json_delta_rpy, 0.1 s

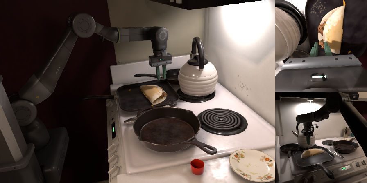R 264 -651 107, 0 0 -100, -10 99 0, 21. Camera -803 -416 557, 90 -8 -43, -14 -98 -10

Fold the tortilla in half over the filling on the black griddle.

{"arm": {"position": {"x": 0.8, "y": 2.0, "z": -5.8}, "rotation": {"roll": 1.9, "pitch": 0.3, "yaw": 1.2}, "grip": 0.25}}
